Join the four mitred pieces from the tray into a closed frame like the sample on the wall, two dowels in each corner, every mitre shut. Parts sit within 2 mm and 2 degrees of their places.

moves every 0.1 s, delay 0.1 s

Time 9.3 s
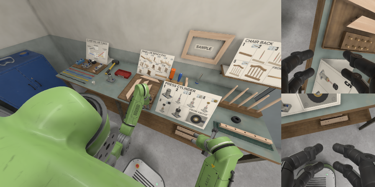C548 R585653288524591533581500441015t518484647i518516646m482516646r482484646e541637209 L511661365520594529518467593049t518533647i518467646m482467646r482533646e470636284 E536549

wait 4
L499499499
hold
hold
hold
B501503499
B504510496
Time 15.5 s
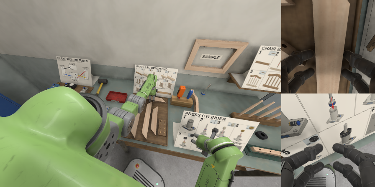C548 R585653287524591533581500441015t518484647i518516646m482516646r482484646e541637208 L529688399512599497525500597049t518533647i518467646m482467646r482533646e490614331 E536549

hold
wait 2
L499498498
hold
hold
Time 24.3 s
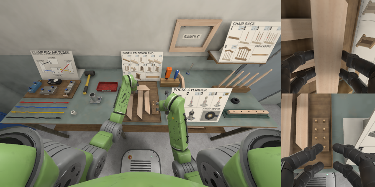C553 R536651330501591541600500498015t518484647i518516646m482516646r482484646e546635240 L485664386514586550502450586037t518526645i518473646m482473646r482526646e457631283 E500554

hold
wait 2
R494510519500509500500 L500483499
R488520540499518500500 L499470496502499500500
R485525550499523500500 L498480486513494502500
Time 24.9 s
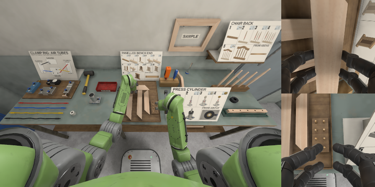C553 R535653333502591540600500494015t518484647i518516646m482516646r482484646e545636243 L485662386513586550501450586037t518526645i518473646m482473646r482526646e457630284 E500554

R485525550500523500500 L495501474524489503500
R485524548502523500500 L494513466530487503500
R486523544503522500500 L494515464533486503500
R490527531502515500500 L494519463534486502500
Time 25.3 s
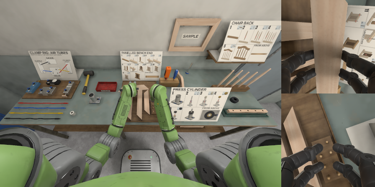C554 R530664354516592536593499462015t518484647i518516646m482516646r482484646e539636262 L483659378503569573493428569037t518526645i518473646m482473646r482526646e454639263 E500554

R495529517502508500500 L495520465535488502500
R499520506 L497520468533490502500
L498519470531492502500
L500511478523495501500
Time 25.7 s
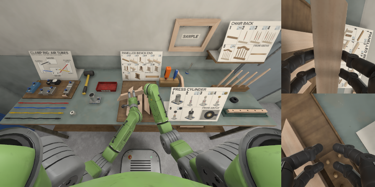C553 R527675364521591535586500449015t518484647i518516646m482516646r482484646e537637270 L479667364484523596486403521037t518526645i518473646m482473646r482526646e443646241 E500554

R500500499 L502504489512498500500
hold
hold
hold
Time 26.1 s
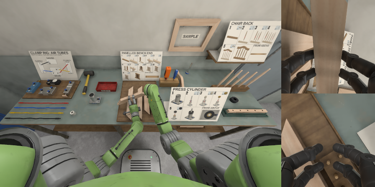C553 R527675364521591535586500449015t518484647i518516646m482516646r482484646e537637270 L479668360481508598486401505037t518525645i518473646m482473646r482526646e443647241 E500554

hold
hold
R501498498
hold
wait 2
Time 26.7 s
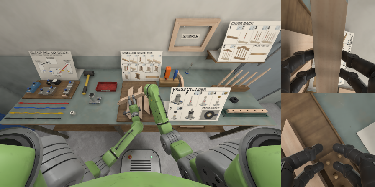C553 R527675363521591535586500449015t518484647i518516646m482516646r482484646e537637270 L479668360481508598486401505037t518525645i518473646m482473646r482526646e443647241 E500554

R499507499499501500500
R499513499
R500514499
R500511499
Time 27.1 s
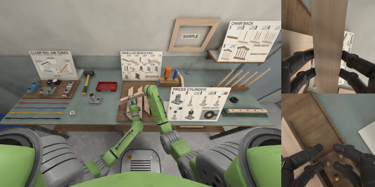C553 R527678363521592534585499448015t518484647i518516646m482516646r482484646e537637270 L479668360481508598486401505037t518525645i518473646m482473646r482526646e443647241 E500554

R500507499
hold
hold
hold
hold
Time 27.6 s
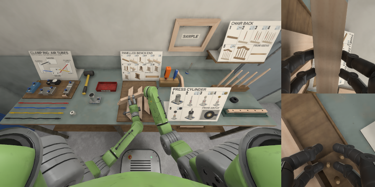C553 R527681363521592534585500448015t518484647i518516646m482516646r482484646e537638270 L479668360481508598486401505037t518525645i518473646m482473646r482526646e443647241 E500554

R501499500
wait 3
Rt500505500i500495500m500495500r500505500
hold
Rm500495500r500505500
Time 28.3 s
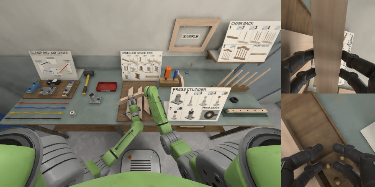C553 R527681364521592534585500448014t518485647i518515647m482515647r482485646e537638270 L479668360481508598486401505037t518525645i518473646m482473646r482526646e443647241 E500554

Rt500504498i500495498m500495498r500505498
Rt500501500i500499500m500499500r500501500
Rm500499500r500501500
hold
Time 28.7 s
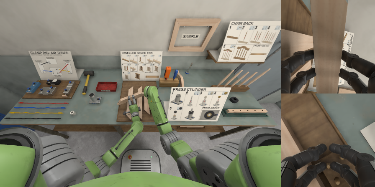C553 R527681364521592534585500448003t518490646i518510646m482511646r482489646e537638270 L479668360481508598486401505037t518525645i518473646m482473646r482526646e443647241 E500554

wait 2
R500494499m500498500r500502500
R500487499
R500478499
R499472501499501502500
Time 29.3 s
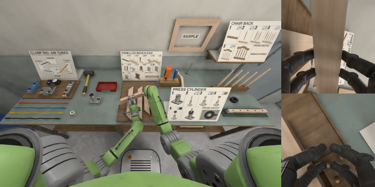C553 R527678364521591534585500448005t518490647i518510646m482511647r482489647e537637270 L479668360481508598486401505037t518525645i518473646m482473646r482526646e443647241 E500554

R495465512493506514500
R491461524486512526500m500498499r500502499
R489458532481515531500
R489460531479515531500
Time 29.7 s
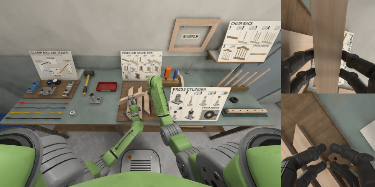C553 R525665369506597525580510441005t518490647i518510646m482511647r482489647e537630283 L479668360481507598486401505037t518525645i518473646m482473646r482526646e443647241 E500554

R486474521482512525500m500498499r500502499
R482493509487508516500
R483506499493504508500m500497499r500503499
R488509495498502503500
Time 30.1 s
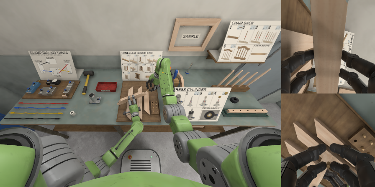C554 R518655377474597502563518424005t518490647i518510646m482511647r482489647e540616301 L479669359481508598486401505037t518525645i518473646m482473646r482526646e442646240 E500554

R494507496
R498502498
hold
hold
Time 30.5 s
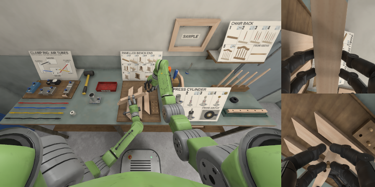C553 R515658376472596500561518423005t518490647i518510646m482511647r482489647e540617302 L479668360481508598486401505037t518525645i518473646m482473646r482526646e443647241 E500554

R498502499
R496503498
R496503497
R497503497
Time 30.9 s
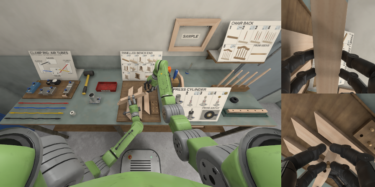C554 R514659376472596500561518423005t518490647i518510646m482511647r482489647e539618301 L479668360481508598486401505037t518525645i518473646m482473646r482526646e443646240 E500554

R498502498
R499501498
Rm500497499
hold
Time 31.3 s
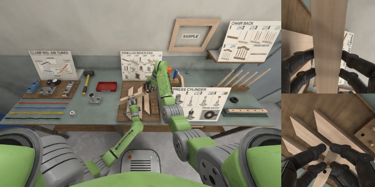C554 R513660376472596500561518423005t518490647i518510646m482511647r482489647e539619301 L479668360481508598486401505037t518525645i518473646m482473646r482526646e443647241 E500554

hold
R499500499r500504499
R498501499
R498501498
hold
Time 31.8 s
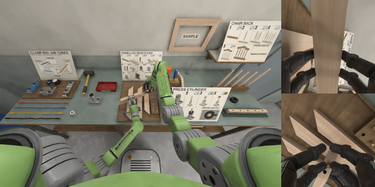C554 R512661376472596500561518423005t518490647i518510646m482511647r482490647e539619301 L479668360481508598486401505037t518526645i518473646m482473646r482526646e443647240 E500554

Rm500496499r500503498
hold
Rt500497500i500502500m500499499r500500499
R500499499t500494500i500505500m500503499r500497499
R501498500i500505500m500504499r500496499
R503495500m500505499r500496499
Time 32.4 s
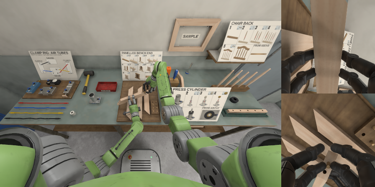C554 R512661376472596500561518423012t518486647i518513646m482512646r482488646e539619301 L479668360481508598486401505037t518525645i518473646m482473646r482526646e443647241 E500554

R506493501m500504500r500497501
R512489500503498498500m500502501r500498501
R518489497506496494500
R525503487513492484500
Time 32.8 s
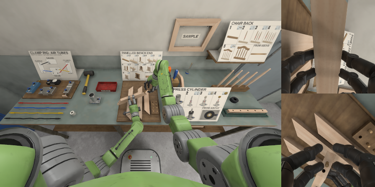C554 R516658376474596503563519425016t518484647i518516646m482516646r482484646e540618301 L479668359481508598486401505037t518525645i518473646m482473646r482526646e443646240 E500554

R529518476519488475500
R531525470520485470500
R530526471518485470500
R522530479513489477500
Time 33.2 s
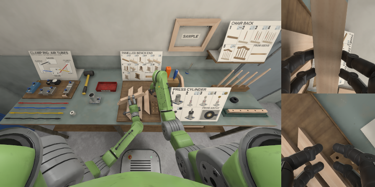C553 R529665368506597525580511441016t518484647i518516646m482516647r482484646e539629284 L479668360481507598486401505037t518525645i518473646m482473646r482526646e443647241 E500554

R513532488507494485500
R506522495503498493500
hold
hold
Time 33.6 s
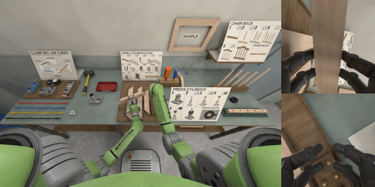C553 R535675364521591535586500448016t518484647i518516646m482516647r482484646e539637269 L479668360481508598486401505037t518525645i518473646m482473646r482526646e443647241 E500554

hold
hold
hold
R500506499
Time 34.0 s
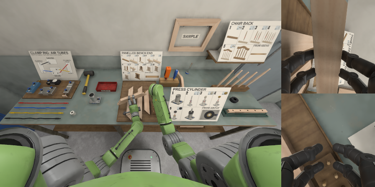C553 R535675363521591535586500448016t518484647i518516646m482516647r482484646e539637269 L479668360481508598486401505037t518525645i518473646m482473646r482526646e443647241 E500554

R500513498
R500514498
R499511498
R500506499500500499500
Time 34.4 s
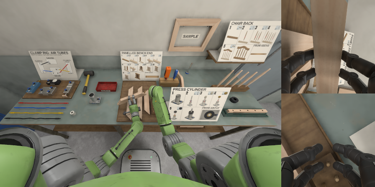C553 R535680363521591535586500448016t518484647i518516646m482516647r482484646e539638268 L479668360481508598486401505037t518525645i518473646m482473646r482526646e443647241 E500554

R500502499
hold
hold
R500499500
hold
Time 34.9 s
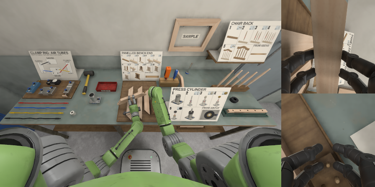C553 R535681363521591535586500448016t518484647i518516646m482516647r482484646e539638268 L479668360481508598486401505037t518525645i518473646m482473646r482526646e443647241 E500554

hold
R501500499
hold
hold
Rt500503500i500497500m500498500r500502500
